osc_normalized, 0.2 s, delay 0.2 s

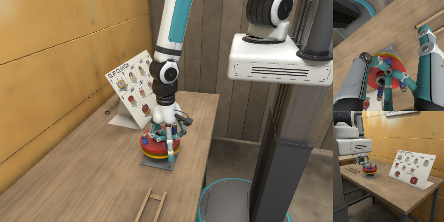R 340 305 124, 0 0 -100, 100 9 0, 15, tips 0 -16 132, 98 -32 141, 9 13 132, -10 12 132, -98 -31 141. Base. Camera 146 864 591, 28 -81 -51, -95 -30 -4

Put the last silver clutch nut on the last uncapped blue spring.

[0.003, 0.002, -0.003, -0.002, 0.002, -0.496, 0.86, 0.000, 0.000, 0.000, 0.000, 0.000, 0.000, 0.000, 0.000, 0.000, 0.000, 0.000, 0.000, 0.000, 0.000, 0.000, 0.000, 0.000, 0.000]
